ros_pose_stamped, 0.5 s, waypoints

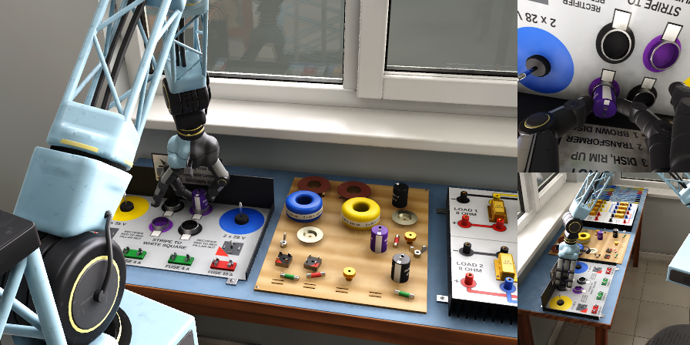R 676 241 47, 12 7 -99, -41 91 1, 27, tips 0 -25 174, 30 100 175, 0 25 177, -30 100 175. Base. Camera -294 -512 841, 73 44 -52, 49 -87 -4
pose: {position: {x: 0.6762, y: 0.2411, z: 0.0468}, orientation: {x: -0.210, y: 0.975, z: 0.021, w: 0.066}}
gripper: {position: 0.0267}
thumb: {thumb_x: 0.0000, thumb_y: -0.0249, thumb_z: 0.1742}
index: {index_x: 0.0303, index_y: 0.0997, index_z: 0.1748}
middle: {middle_x: 0.0000, middle_y: 0.0251, middle_z: 0.1766}
ring: {ring_x: -0.0303, ring_y: 0.0997, ring_z: 0.1748}
base: {forward: 0.0000, left: 0.0000, turn_left: 0.000}

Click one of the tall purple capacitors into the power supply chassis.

pose: {position: {x: 0.6745, y: 0.2399, z: 0.0512}, orientation: {x: -0.211, y: 0.975, z: 0.018, w: 0.066}}
gripper: {position: 0.0277}
thumb: {thumb_x: 0.0000, thumb_y: -0.0259, thumb_z: 0.1742}
index: {index_x: 0.0303, index_y: 0.0994, index_z: 0.1749}
middle: {middle_x: 0.0000, middle_y: 0.0253, middle_z: 0.1777}
ring: {ring_x: -0.0303, ring_y: 0.0994, ring_z: 0.1749}
